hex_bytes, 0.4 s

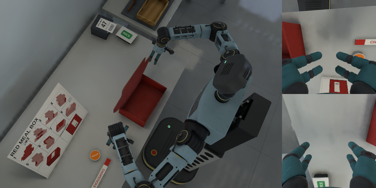R 269 1503 874, 1 100 -1, -54 0 -84, 96, tips 19 -56 131, 19 56 131, -19 56 131, -19 -56 131. L 38 1465 343, 5 99 10, -49 12 -86, 28, tips 19 22 109, 19 -22 109, -19 -22 109, -19 22 109. Base. Camera 1594, 10 92 37, 99 -11 0

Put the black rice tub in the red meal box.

46F5218FE7F580683911E8007D980080082380080082B7FF8007DD8007FE8077FF800800800C02800800800800800800800800800800800800800800800
